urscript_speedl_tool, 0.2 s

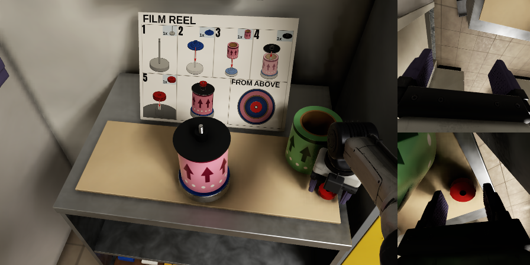R 268 669 400, 0 100 0, 88 0 -47, 60. L -419 351 457, 0 100 0, 99 0 -15, 94. Base. Camera 1607, -4 75 66, 100 5 0

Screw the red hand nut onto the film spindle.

speedl(in_tool([-0.001, 0.002, 0.059, 0.00, 0.00, 0.00]), a=5) # right
rq_move(92) # right
speedl(in_tool([0.000, 0.000, 0.000, 0.00, 0.00, 0.00]), a=5) # left
rq_move(0) # left
set_base([0.000, 0.000, 0.00])
